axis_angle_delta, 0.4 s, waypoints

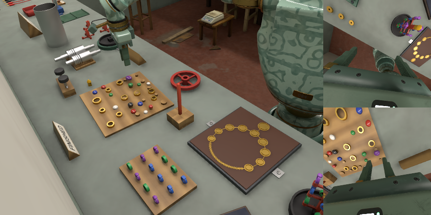R 360 -569 956, 0 0 -100, -54 -84 0, 31. L 457 242 1087, 0 0 -100, 0 -100 0, 110. Base. Camera 944 49 1450, -58 -47 -66, -57 82 -8

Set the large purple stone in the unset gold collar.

right position: 0.3 -0.1 -7.2; rotation: -0.56 -0.14 0.81 0.3
left position: 0.0 0.0 0.0
